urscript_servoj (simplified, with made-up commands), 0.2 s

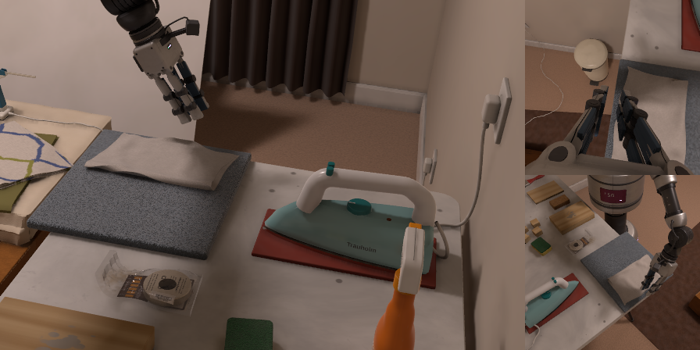R joints -28 73 52 -39 47 -78, 697 216 93, 41 -31 -86, -73 -67 -10, 24. Torso joints 65. Camera 14 -976 764, 51 69 -51, 83 -55 8
servoj([-0.4837, 1.2816, 0.9126, -0.6791, 0.8279, -1.3655])
rq_move(205)
set_torso([0.065])

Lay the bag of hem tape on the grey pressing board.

servoj([-0.4841, 1.2725, 0.9255, -0.6839, 0.8245, -1.3599])
